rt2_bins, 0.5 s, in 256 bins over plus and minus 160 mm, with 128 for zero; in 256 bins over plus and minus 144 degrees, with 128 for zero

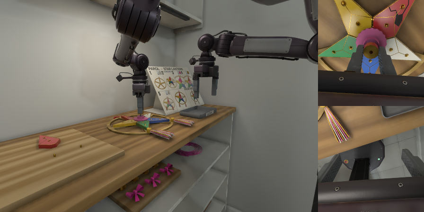R 351 -135 994, 0 0 -100, 0 -100 0, 110. L 533 86 923, 0 0 -100, 78 -62 0, 27. Base. Camera -99 456 1085, 79 -59 -19, -60 -80 -1

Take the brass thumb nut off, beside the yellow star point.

0 128 128 128 128 128 128 0 108 157 130 128 128 112 255 128 128 128
